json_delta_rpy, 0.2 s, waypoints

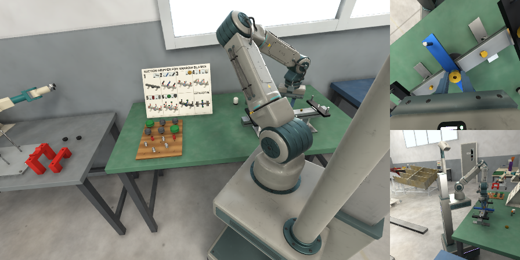R 175 -398 920, 0 0 -100, 96 29 0, 27. Base. Camera -33 451 1451, 56 -54 -63, -74 -66 -9

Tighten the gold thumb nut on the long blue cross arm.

{"arm": {"position": {"x": 0.4, "y": 0.9, "z": 0.0}, "rotation": {"roll": 0.0, "pitch": 0.0, "yaw": 0.2}, "grip": 0.00}, "base": {"forward": 0.0, "left": -0.1, "turn_left": 0.0}}
